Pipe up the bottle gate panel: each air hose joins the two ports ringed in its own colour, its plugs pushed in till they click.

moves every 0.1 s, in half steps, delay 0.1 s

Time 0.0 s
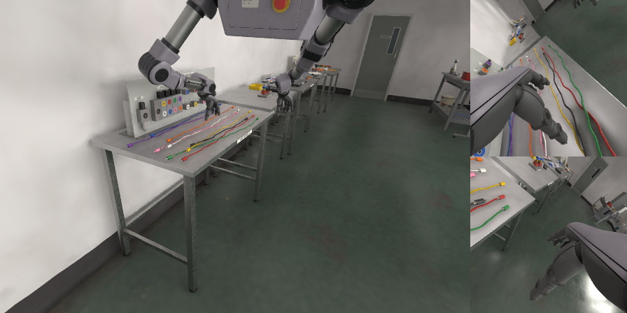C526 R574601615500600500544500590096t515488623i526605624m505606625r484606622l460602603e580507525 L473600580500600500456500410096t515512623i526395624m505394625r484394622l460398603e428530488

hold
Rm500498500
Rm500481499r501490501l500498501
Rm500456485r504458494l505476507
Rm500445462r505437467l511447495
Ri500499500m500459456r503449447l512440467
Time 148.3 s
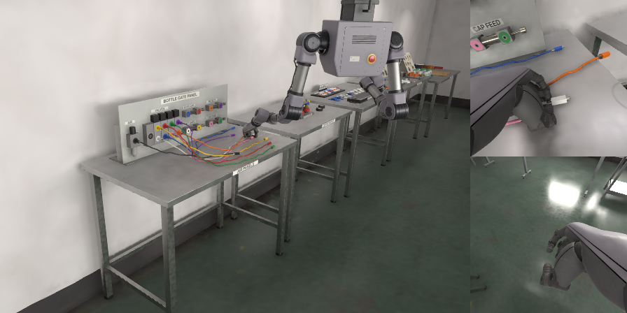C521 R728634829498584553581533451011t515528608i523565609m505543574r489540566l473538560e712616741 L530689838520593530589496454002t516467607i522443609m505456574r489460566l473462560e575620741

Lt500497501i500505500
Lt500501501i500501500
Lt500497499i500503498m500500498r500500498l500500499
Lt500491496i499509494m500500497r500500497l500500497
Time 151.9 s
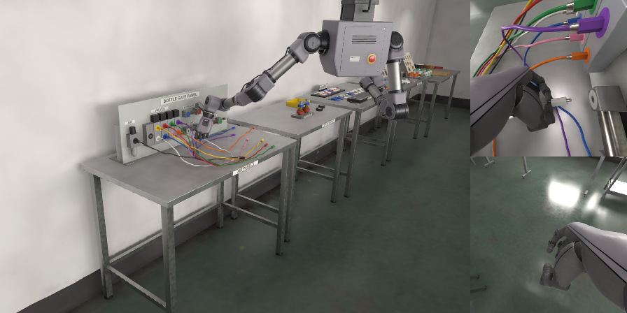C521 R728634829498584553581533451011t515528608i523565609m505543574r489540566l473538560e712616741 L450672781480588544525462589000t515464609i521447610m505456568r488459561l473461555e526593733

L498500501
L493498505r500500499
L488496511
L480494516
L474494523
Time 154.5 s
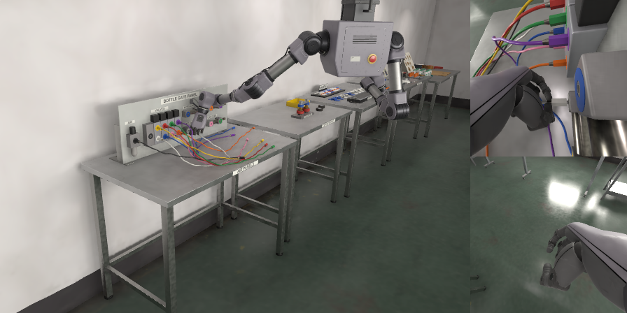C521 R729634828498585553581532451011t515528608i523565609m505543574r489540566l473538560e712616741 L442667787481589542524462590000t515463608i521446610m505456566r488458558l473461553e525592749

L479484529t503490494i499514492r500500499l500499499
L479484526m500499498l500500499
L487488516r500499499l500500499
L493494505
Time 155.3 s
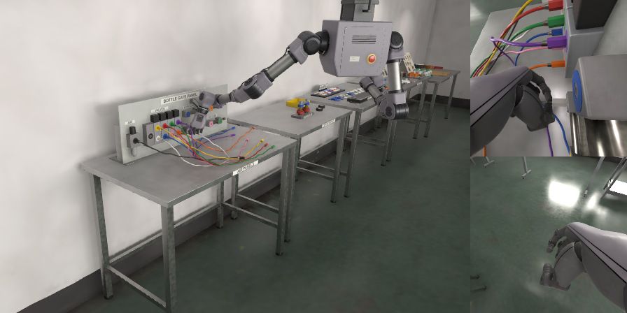C521 R728634829498584553581533451011t515528608i523565609m505543574r489540566l473538560e712616741 L442667787480588543525462589000t515463608i521447610m505455563r488457556l472460551e525592746

Lt502488495i499511493
Lt502487494i499512492
hold
L504504495t502492496i500506495m500501502r500501502l500500501
Lt501501499i500495498m500502507r500503506l500501504
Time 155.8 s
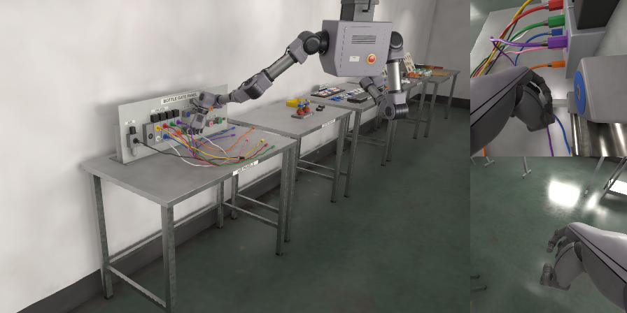C521 R728634829498584553581533451011t515528608i523565609m505543574r489540566l473538560e712616741 L442667786480588544526462589000t514464609i521448610m505455563r488457556l472460551e525592745

L502504496t501507500i501488500m500500508r500502506l500500506
L504500495t501508500i501487501m500500506r500502507l501502506
L506486491t500507500i501491501m500500505r500501506l500501504
L510470486t500503500i500497500r500500504l500501503
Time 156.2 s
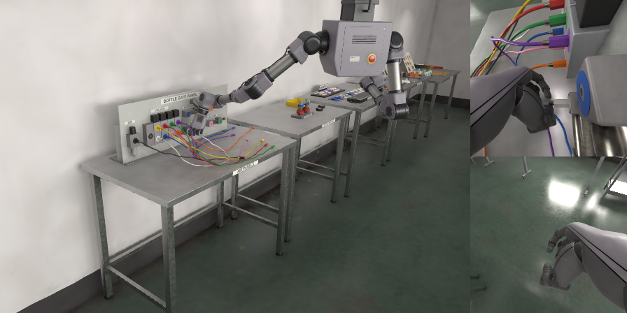C521 R728634829498584553581533451011t515528608i523565609m505543574r489540566l473538560e712616741 L442668786480588543525462589008t515470608i522438610m505456571r489460562l473461557e525592745

L528464491500506500500t499500500
L549466505498514501500t500499500m500500501
L572476528494528502500
L584488549491542504500
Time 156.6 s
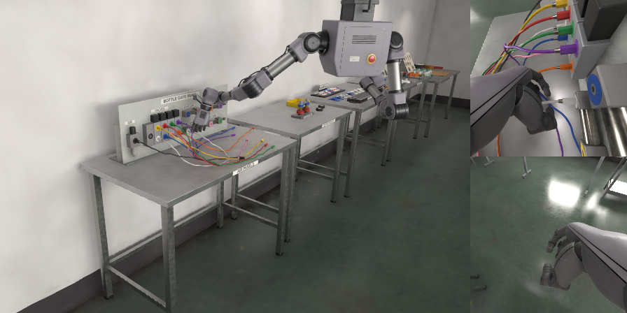C521 R728634829498585553581533451011t515528608i523565609m505543574r489540566l473538560e712616741 L448661785481588544530463588011t515472608i523435610m505457574r489460566l473462560e522587730

L585498560489550505500
L580502564489554505500
L570504563489554505500
L563506561489552505500
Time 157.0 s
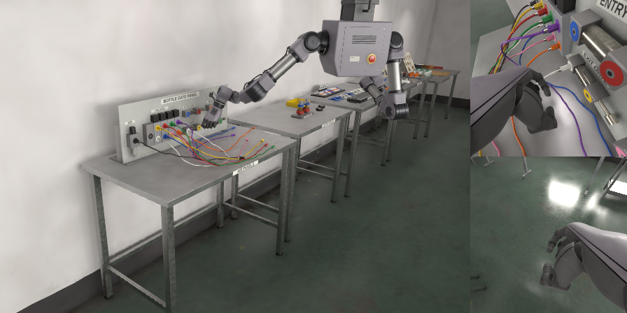C521 R728634829498585553581533451011t515528608i523565609m505543574r489540566l473538560e711616741 L466659797493591541560471575011t515472608i523435610m505456574r489460566l473462560e527593727

L561506560489554505500
L561506560490554507500
L558508560490552507500
L555508559487552506500
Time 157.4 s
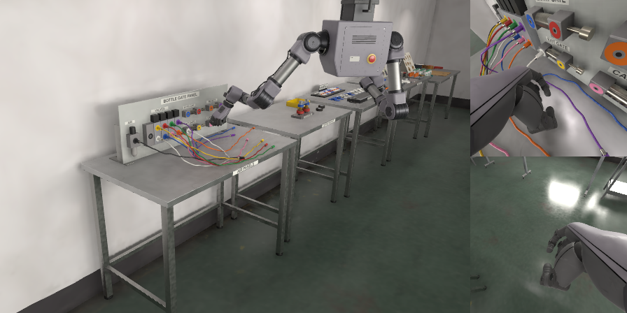C521 R728634829498584553581533451011t515528608i523565609m505543574r489540566l473538560e711616741 L480661809504594533586480548011t515472608i523435610m505456574r489460566l473462560e537602732

L557508563487554506500
L556510561490554507500
L556512561490552507500
L556512564489552505500
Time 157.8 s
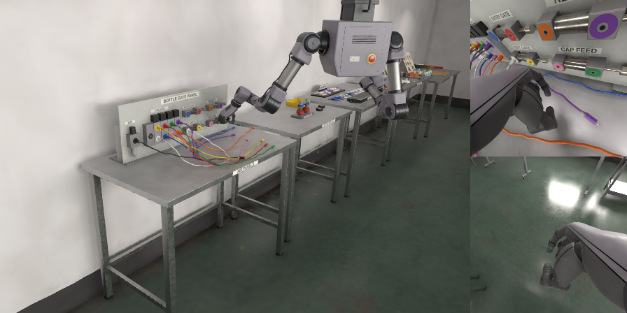C521 R728634829498584553581533451011t515528608i523565609m505543574r489540566l473538560e711616741 L492663822510597521598487512011t515472608i523435610m505456574r489460566l473462560e548610740

L558514567489552505500
L558516567490552507500
L562520569488554508500
L565524574487554506500
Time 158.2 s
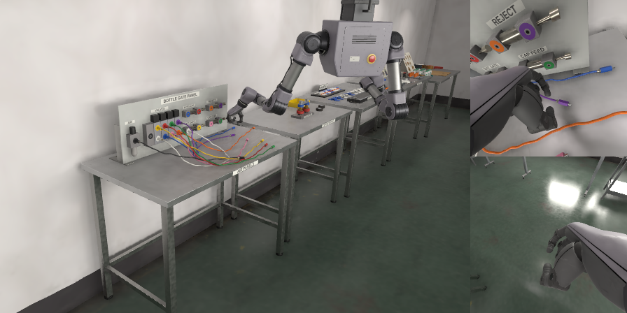C521 R728634829498584553581533451011t515528608i523565609m505543574r489540566l473538560e711616741 L505666836511599509596491475011t515472608i523435610m505456574r489460566l473462560e558615750

L562526569491546504500
L555528559493538505500
L540524541495526503500
L526516524497516502500
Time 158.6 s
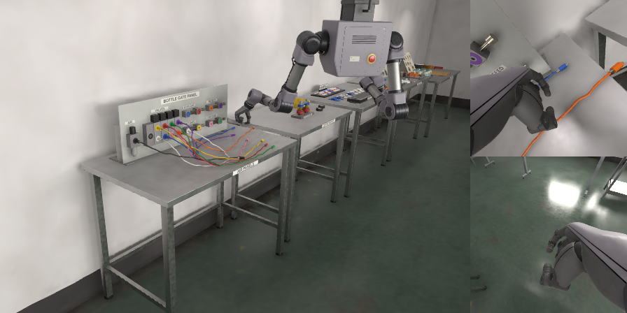C521 R728634829498584553581533451011t515528608i523565609m505543574r489540566l473538560e711616741 L518671850508600497582492443011t515472608i523435610m505456574r489460566l473462560e568616763

L510508510498508501500
L504504502
hold
hold
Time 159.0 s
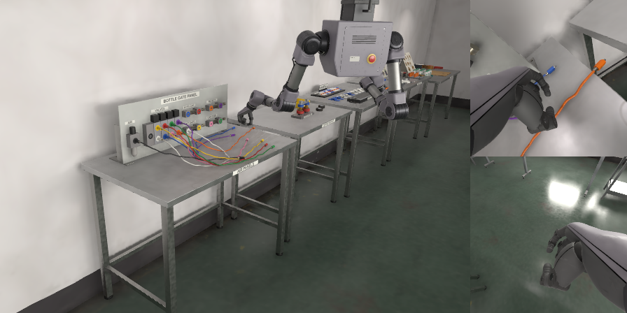C521 R728634829498584553581533451011t515528608i523565609m505543574r489540566l473538560e712616741 L521674853507600494578491437011t515472608i523435610m505456574r489460566l473462560e570615766

Lt509501500i499509502
Lt515502500i499506503
Lt515501500i500495505
Lt515501498i501491505
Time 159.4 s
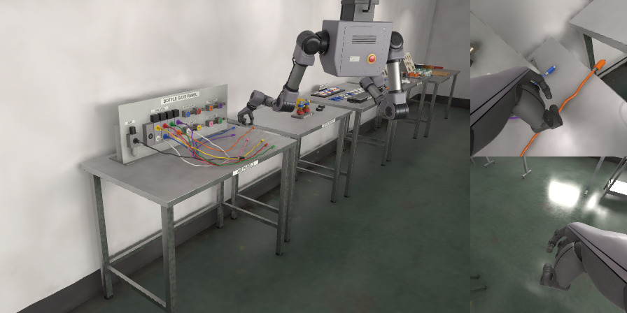C521 R728634829498584553581533451011t515528608i523565609m505543574r489540566l473538560e712616741 L521674853507600495578491438009t527473609i522441612m505456574r489460566l473462560e570615766

Lt515500497i501483505
Lt515500497i502482504
Lt515499496i502482503
Lt515499495i502482501
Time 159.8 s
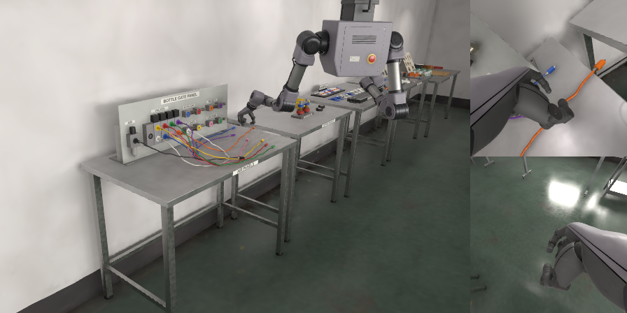C521 R728634829498584553581533451011t515528608i523565609m505543574r489540566l473538560e712616741 L521674853507600495578491438020t545474606i524420619m505456574r489460566l473462560e570615766

Lt514498494i502481499
Lt512498494i502481498
Li502481496
Li502484496
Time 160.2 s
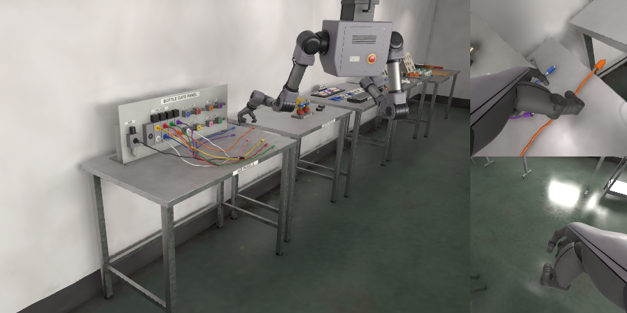C521 R728634829498584553581533451011t515528608i523565609m505543574r489540566l473538560e712616741 L521674853507600495578491438030t563472598i526396618m505456574r489460566l473462560e570615766

Li500504503
Li500503504
Li501490496
Li502483493
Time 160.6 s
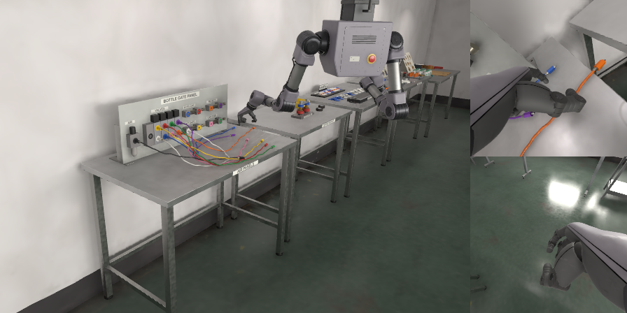C521 R728634829498584553581533451011t515528608i523565609m505543574r489540566l473538560e712616741 L521674853507600495578491438032t565471597i526391620m505456574r489460566l473462560e570615766

Li502485492
Li501491495
Li501494497
Li501495498
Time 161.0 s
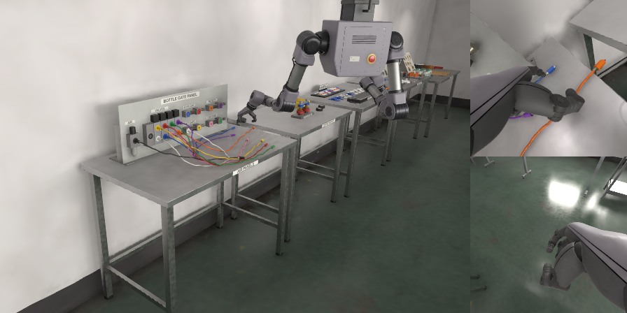C521 R728634829498584553581533451011t515528608i523565609m505543574r489540566l473538560e712616741 L521674853507600495578491438041t565471597i528372610m505456574r489460566l473462560e570615766

Li501496497
Li501496497
hold
hold
hold
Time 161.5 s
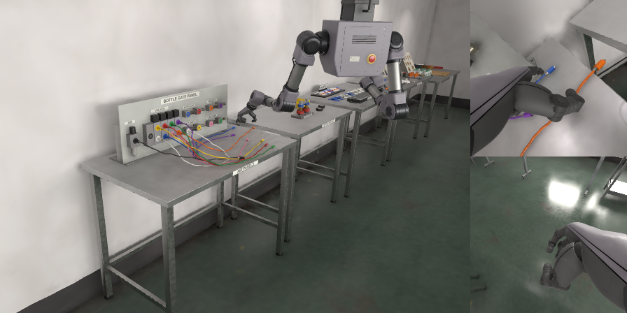C521 R728634829498584553581533451011t515528608i523565609m505543574r489540566l473538560e712616741 L521674853507600495578491438045t565471597i529365606m505456574r489460566l473462560e570615766

L495504503
L488508508
L479516515
L470522523
L466528525
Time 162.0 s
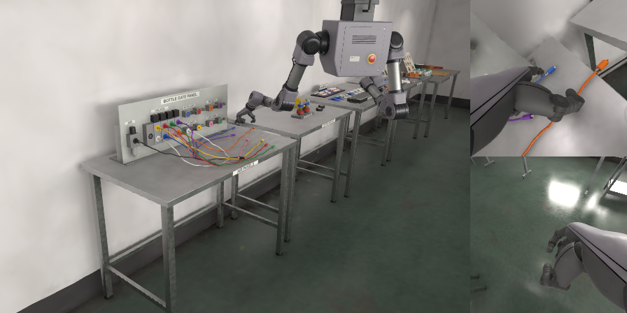C521 R728634829498584553581533451011t515528608i523565609m505543574r489540566l473538560e712616741 L519676855507600495578491438045t565471597i529365606m505456574r489460566l473462560e569614769

L466530525
L475532517
L485534510
L493530505
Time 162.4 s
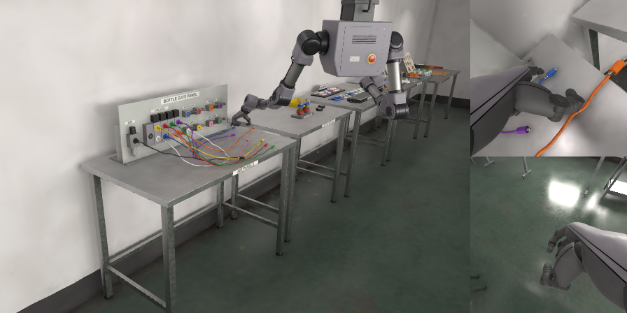C521 R728634829498584554581533451011t515528608i523565609m505543574r489540566l473538560e712616741 L512682860507600494578491438045t565471597i529365606m505456574r489460566l473462560e565609778

L500524500
L507514493
L516506484
L521502478i500502502
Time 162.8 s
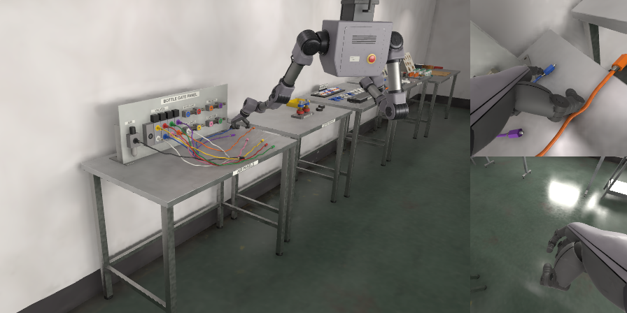C521 R728634829498584553581533451011t515528608i523565609m505543574r489540566l473538560e712616741 L512687860507600495578491438045t565471597i529364606m505456574r489460566l473462560e565608781

L525500473i500501501
L529500468
L534502465
L537502465
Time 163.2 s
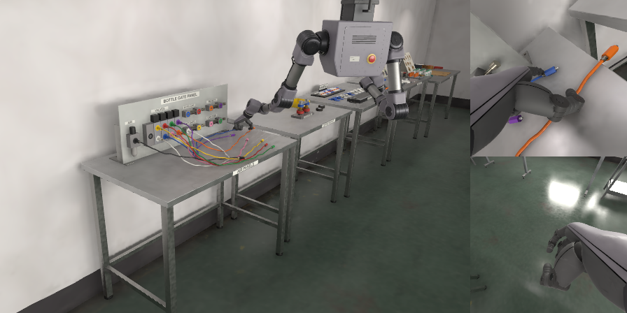C521 R728634829498585553581533451011t515528608i523565609m505543574r489540566l473538560e712616741 L517687854507600495578491438045t565471597i529365607m505456574r489460566l473462560e569613772

L537500465i500500499
L531500467
L525502473
L519500482
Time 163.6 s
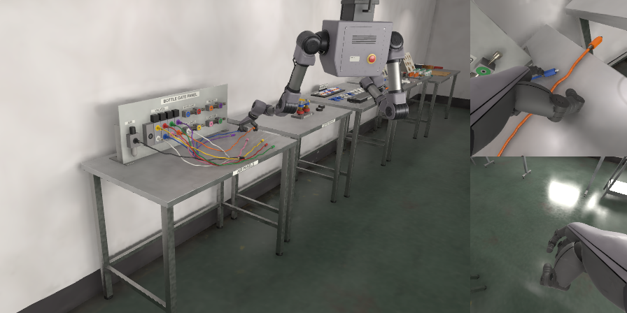C521 R728634829498585553581533451011t515528608i523565609m505543574r489540566l473538560e712616741 L524687847507600495578492438045t565471597i529366606m505456574r489460566l473462560e573617762

L512498489i500500501
L502482499
L495464503
L492454506
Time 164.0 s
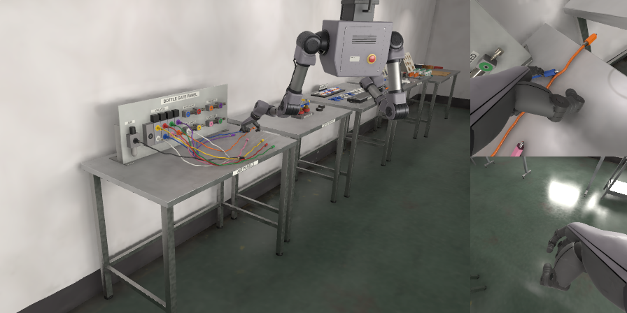C521 R728634829498585553581533451011t515528608i523565609m505543574r489540566l473538560e712616741 L527686844507600495578491438045t565471597i529365606m505456574r489460566l473462560e575618759

L493456505
L495472503
hold
hold
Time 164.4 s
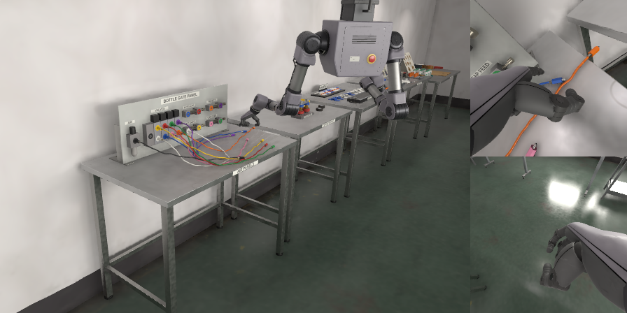C521 R728634829498584553581533451011t515528608i523565609m505543574r489540566l473538560e712616741 L526678845507600495578491438045t565471597i529365607m505456574r489460566l473462560e574618758

L500500500
L498498501502500499500t489502505i498516511
L485488510509498496500t466502511i496539519
L469480521516494491500t453500510i496539516
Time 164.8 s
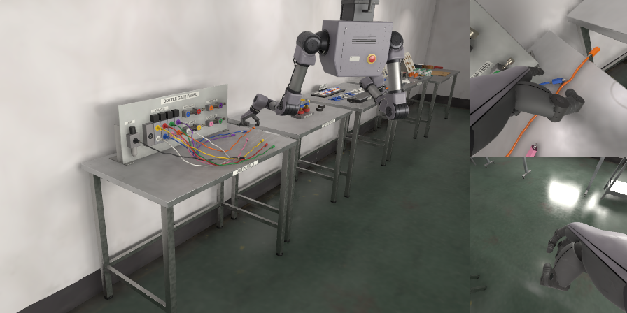C521 R728634829498584553581533451011t515528608i523565609m505543574r489540566l473538560e712616741 L526677845507600495578491438044t562471598i529369610m505456574r489460566l473462560e573618758

L447482539529488482500i497529506
L433492548539486478500i499516495
L437502543535488481500i499512490
L455510531523490487500i499510487
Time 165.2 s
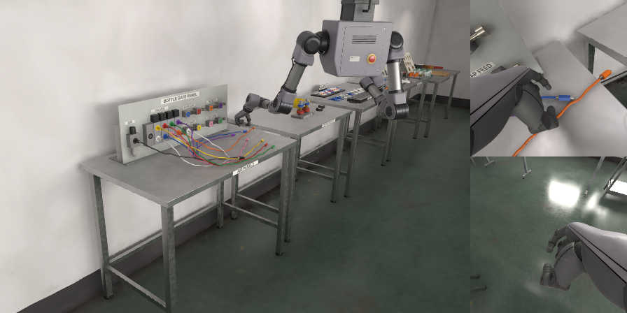C521 R728634829498584553581533451011t515528608i523565609m505543574r489540566l473538560e712616741 L516674854518597516581494442022t516472608i524412624m505456574r489460566l473462560e564615759

L478510517513494494500i499509490
L492504506i499509495
Lt500501500i499510498
L500500500500500500500t500503500
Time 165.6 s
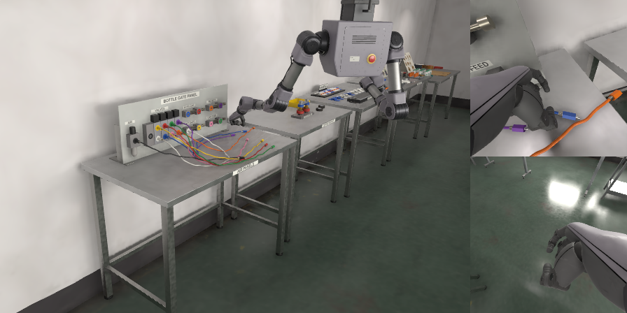C521 R728634829498584553581533451011t515528608i523565609m505543574r489540566l473538560e712616741 L510676858523594527583496445016t515472608i523425610m505456574r489460566l473462560e559613762

Lt500502500i499505500
Li499504500
Lt500498500
Lt501499499i500503499l500500499
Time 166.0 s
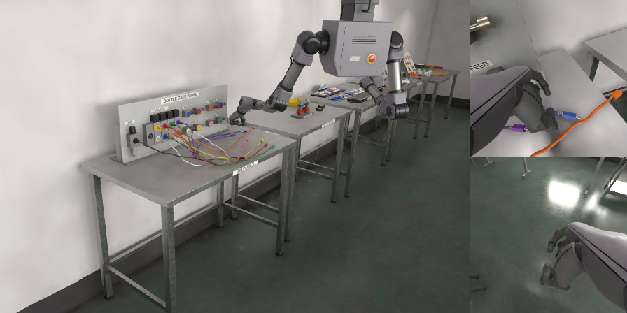C521 R728634829498585553581533451011t515528608i523565609m505543574r489540566l473538560e712616741 L510676858523594527583496445013t515474608i523434610m505456574r489460566l473462560e559613762

Lt500501500i500501500
L503506501500506500500t500499499i500502499
L507514503500514500500t500493498i499507497m500500498r500500498l500500498
L509522506500526500500t500499500i500501500m500500501r500501500l500500501
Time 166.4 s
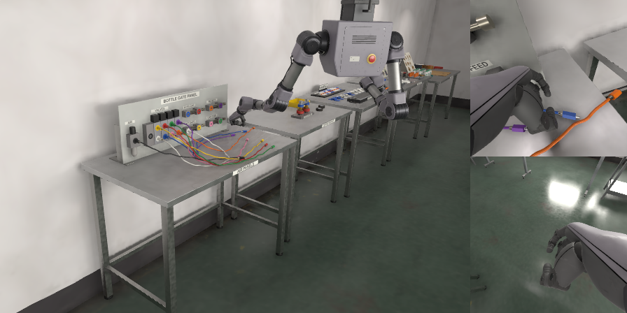C521 R728634829498584553581533451011t515528608i523565609m505543574r489540566l473538560e712616741 L510676858523594527582496443011t516473608i522436609m505456574r489460566l473462559e559613762

L510530508500538500500i500497501m500500501r500501500
L511536509500544500500m500500501r500500501
L511540509500542500500
L510536508500526500500
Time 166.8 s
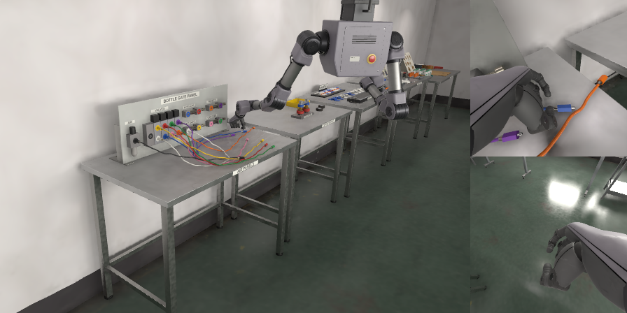C521 R728634829498584553581533451011t515528608i523565609m505543574r489540566l473538560e712616741 L513683859529594520566495425010t516471608i522436609m505457575r489460566l473462560e557611767

L505530504
L503518501
L502506499
hold
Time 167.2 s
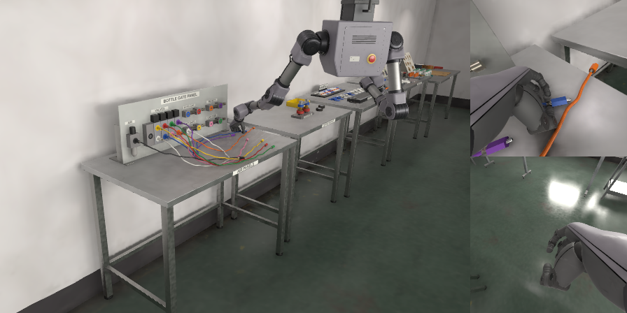C521 R728634829498584553581533451011t515528608i523565609m505543574r489540566l473538560e712616741 L514689860531594516556495418011t516472608i522435609m505456574r489460566l473462560e555608773

hold
Lt499500501
Lt500498501i500501500
Lt500495501i500504501
Li500504500
Li500505500
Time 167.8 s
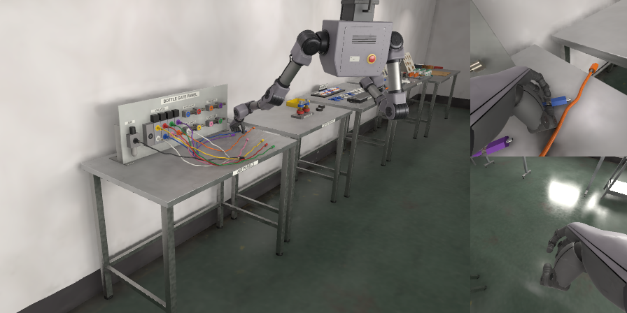C521 R728634829498584553581533451011t515528608i523565609m505543574r489540566l473538560e712616741 L514689860531594516557495418008t516470608i522437609m505456574r489460566l473462560e555608773

Li499505500
Lt499499500i499505500
Lt499498500i499505500
Lt499497501i499505500
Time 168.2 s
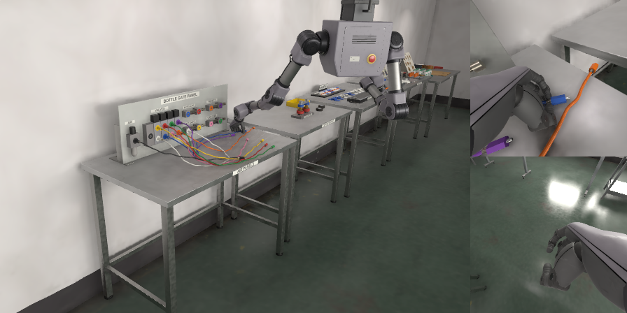C521 R728634829498584553581533451011t515528608i523565609m505543574r489540566l473538560e712616741 L514689860531594516557495418001t516466608i522443610m505456574r489460566l473462560e555608773

Lt499501501i500501500
Lt500497498i500503497m500500499r500500499l500500499
Lt501493496i500507494m500500497r500500497l500500497
Lt501490495i499510493
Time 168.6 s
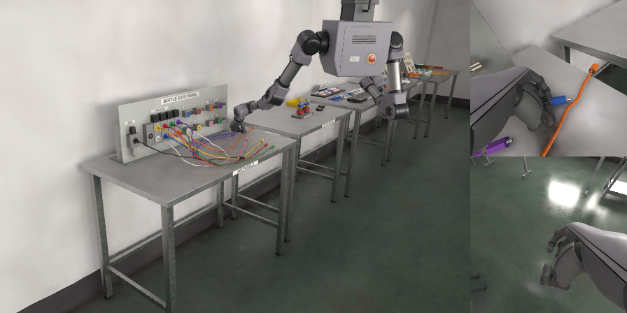C521 R728634829498584553581533451011t515528608i523565609m505543574r489540566l473538560e712616741 L514689860531594516557495418000t516466608i522445610m505456574r489460566l473462560e555608773

Lt501493498i500507496m500500497r500500497
Lt501497500i500504499m500500497r500500497l500500498
L500498500m500500497r500500497l500500498
L499484498i500505498m500500497r500500497l500500498
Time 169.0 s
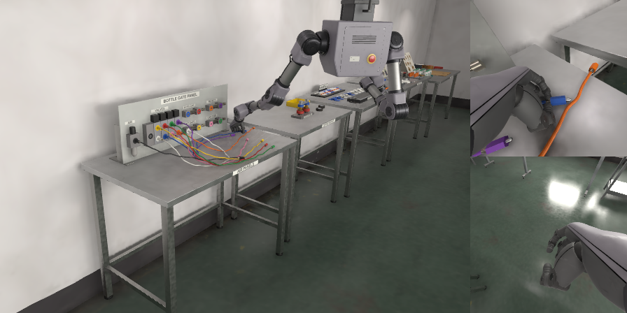C521 R728634829498584553581533451011t515528608i523565609m505543574r489540566l473538560e712616741 L514689860531594516557495418000t516464607i521446609m505456570r489460562l473462557e555608773

L499468496500494500500t500495499m500500497r500499497l500500498
L501450487500480500500
L504442481500466500500i500506497m500500497r500499498l500499498
L504448478500468500500t501493497i499508496m500500497r500499498l500499498
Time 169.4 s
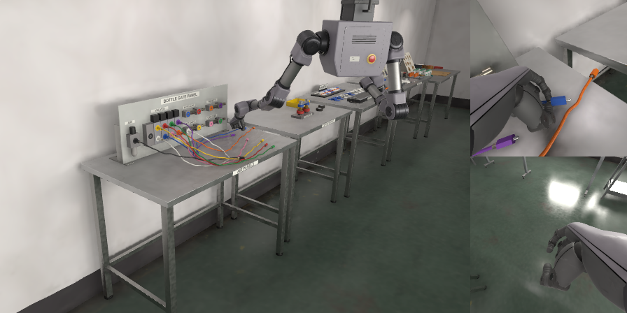C521 R728634829498584553581533451011t515528608i523565609m505543574r489540566l473538560e712616741 L514682859530594518562495422000t515464608i521446610m505456567r488459558l473462554e556611766

L502462482502478499500t501492497i499509495l500499498
L499480491502490499500t502491496i499510494m500499498r500499499l500499498
L499494498500496500500t502489495i499511493r500499499
Lt502488495l500499499
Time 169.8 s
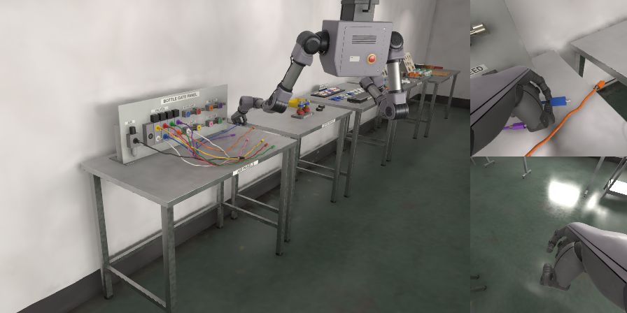C521 R728634829498585553581533451011t515528608i523565609m505543574r489540566l473538560e712616741 L515674856527593524574496433000t515464608i521447610m505456564r488458556l472461552e558614757

Lt502492497i499508495
Lt502495498i500505497
hold
hold
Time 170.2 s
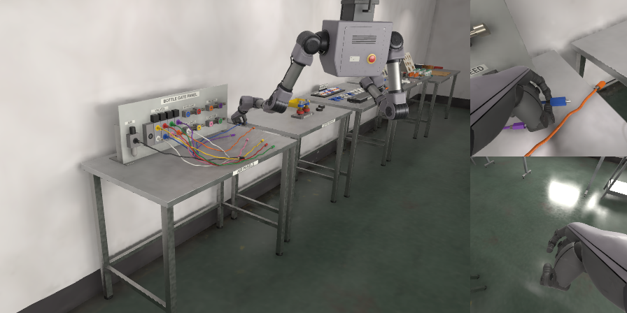C521 R728634829498584553581533451011t515528608i523565609m505543574r489540566l473538560e712616741 L515674856526594524575495434000t514464608i521447610m505455563r488457556l472460551e558614757

L499490488500496500500
L498478472500488500500
L495464450500476500500
L489454435503464501500
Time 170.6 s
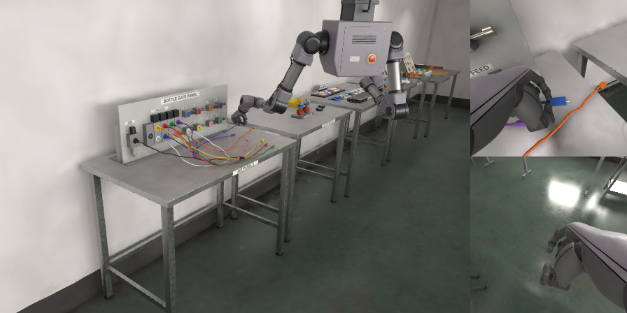C521 R728634829498584553581533451011t515528608i523565609m505543574r489540566l473538560e712616741 L514672853526593525577496437000t514464608i521447610m505455563r488457556l472460551e558614753

L482452428503458501500t502494498i500507496
L478454425502456499500t502492497i499508495
L473458429502454499500t502491496i499509494
L469464434503454501500t502490496i499510494
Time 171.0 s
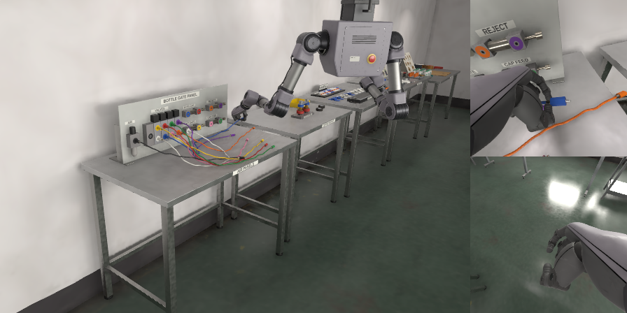C521 R728634829498585553581533451011t515528608i523565609m505543574r489540566l473538560e712616741 L511661839517593533592497462000t514464608i521447610m505455563r488457556l472460551e556614737

L466470436503454501500t503489495i499511493
L465474439502454499500i499512493
L464476440502454499500t503489495
L462478444502456499500
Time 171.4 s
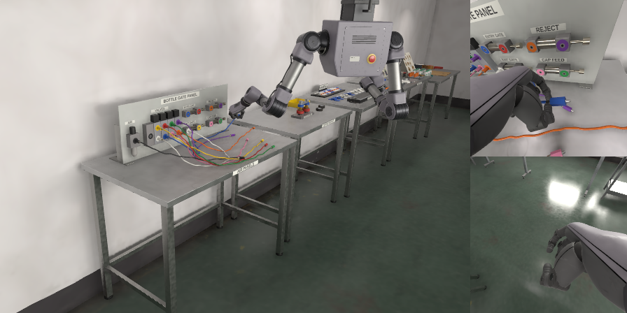C521 R728634829498585553581533451011t515528608i523565609m505543574r489540566l473538560e712616741 L504654825505592539600497496000t514463608i521447610m505455563r488457556l472460551e552611726

L460482445500456500500
L458484446500454500500
L457486447503454501500
L454486447503454501500
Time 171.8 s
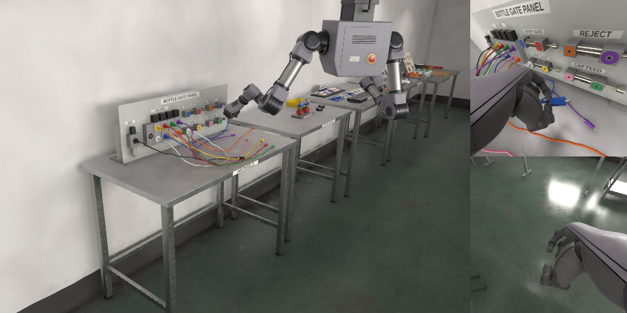C521 R728634829498584553581533451011t515528608i523565609m505543574r489540566l473538560e712616741 L495650813492592539596496529000t514464608i521447610m505455563r488457556l472460551e546606722

L452486448500454500500t502490496i499510494
L452488451500454500500t502491496i499509494
L447490451500454500500t503490495i499510493
L443492449502454499500t502493498i499507496
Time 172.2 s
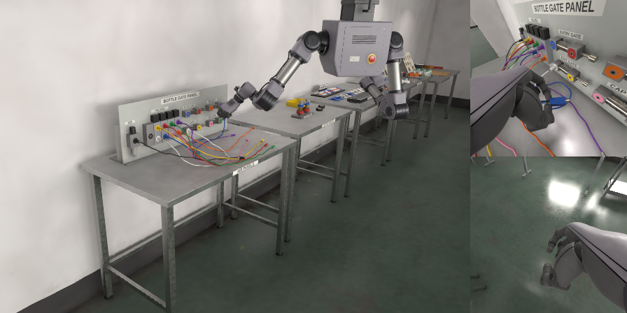C521 R728634829498584553581533451011t515528608i523565609m505543574r489540566l473538560e712616741 L484647801479591536580495559000t514464608i521447610m505455563r488457556l472460551e538600720

L439492450502454499500t502494498
L434494450500456500500t502493497i499508495
L427496450501454502500t502493497i499507495
L422498454503456501500t502492497i499508495
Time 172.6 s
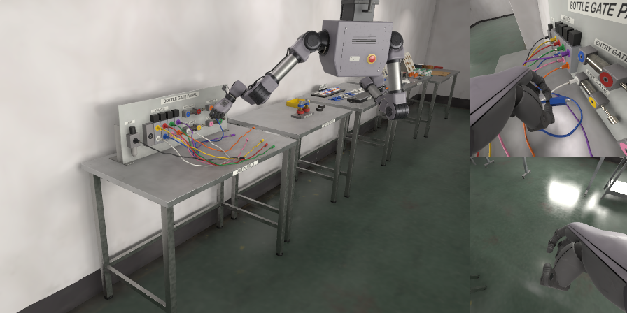C521 R728634829498584553581533451011t515528608i523565609m505543574r489540566l473538560e712616741 L471646790468590528556494583000t514464608i521447610m505455563r488457556l472460551e529593721

L424498463502466499500t502491496i499509494
L428500472500476500500t503490495i499510493
L444502482t503489495i499511493
L467502494500496500500t503488494i499512492
